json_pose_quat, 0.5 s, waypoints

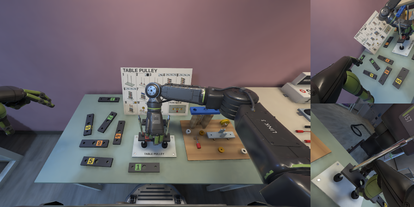R 342 0 120, -9 13 -99, -99 -15 7, 34, tips 14 19 124, 23 69 125, 6 66 125, -10 43 56, -22 42 51. L 312 398 331, 0 0 -100, -90 43 0, 96, tips 15 12 123, 24 -105 124, 6 -106 125, -10 -40 66, -21 -39 60. Base. Head 0 49. Camera 99 3 636, 66 0 -75, 0 -100 0
{"right": {"position": [0.342, 0.000, 0.120], "rotation": [0.019, -0.756, 0.650, 0.078], "gripper": 0.034, "thumb": [0.014, 0.019, 0.124], "index": [0.023, 0.069, 0.125], "middle": [0.006, 0.066, 0.125], "ring": [-0.010, 0.043, 0.056], "little": [-0.022, 0.042, 0.051]}, "left": {"position": [0.312, 0.398, 0.331], "rotation": [0.002, 0.532, -0.847, 0.001], "gripper": 0.096, "thumb": [0.015, 0.012, 0.123], "index": [0.024, -0.105, 0.124], "middle": [0.006, -0.106, 0.125], "ring": [-0.010, -0.040, 0.066], "little": [-0.021, -0.039, 0.060]}, "base": [0.000, 0.000, 0.000], "head": [0.001, 0.849]}

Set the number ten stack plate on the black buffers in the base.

{"right": {"position": [0.343, -0.001, 0.050], "rotation": [0.020, -0.755, 0.650, 0.077], "gripper": 0.019, "thumb": [0.017, 0.049, 0.116], "index": [0.023, 0.057, 0.122], "middle": [0.005, 0.052, 0.119], "little": [-0.021, 0.041, 0.052]}, "left": {"position": [0.312, 0.397, 0.331], "index": [0.023, -0.106, 0.124], "ring": [-0.010, -0.040, 0.067], "little": [-0.021, -0.038, 0.061]}}
